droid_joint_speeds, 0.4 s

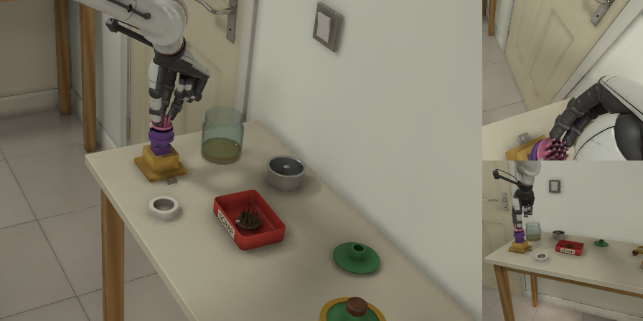R joints 8 20 97 18 54 -71, 659 20 947, -15 2 -99, 84 52 -12, 26, tips 21 42 176, 34 87 178, 9 90 178, -14 61 80, -31 59 72. Torso joints 465. Camera -93 -1206 1751, 53 66 -54, 81 -58 9

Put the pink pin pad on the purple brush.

[0.00, 0.01, 0.00, 0.03, -0.04, -0.01, 0.92, 0.000, 0.000, 0.000, 0.000, 0.000, 0.000, 0.000, 0.000, 0.000, 0.000, 0.000, 0.000, 0.000, 0.000, 0.000, 0.000]
